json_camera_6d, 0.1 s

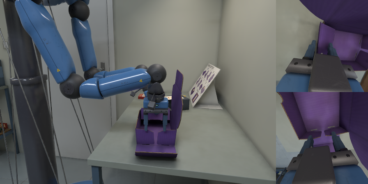R 71 144 774, 1 95 33, 100 1 -7, 64. L 101 101 1004, 37 93 6, -12 12 -99, 43. Base. Camera 412, 0 -97 -24
{"right": {"position": [0.071, 0.144, 0.774], "rotation": [0.068, -0.326, 0.943, 0.998, 0.010, -0.069], "gripper": 0.064}, "left": {"position": [0.101, 0.101, 1.004], "rotation": [0.922, -0.355, -0.156, -0.122, 0.116, -0.986], "gripper": 0.043}, "base": [0.000, 0.000, 0.000]}

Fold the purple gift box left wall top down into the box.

{"right": {"position": [0.069, 0.153, 0.776], "rotation": [0.068, -0.325, 0.943, 0.998, 0.018, -0.066], "gripper": 0.065}, "left": {"position": [0.106, 0.119, 1.012], "rotation": [0.890, -0.423, -0.170, -0.065, 0.251, -0.966], "gripper": 0.028}, "base": [0.000, 0.000, 0.000]}
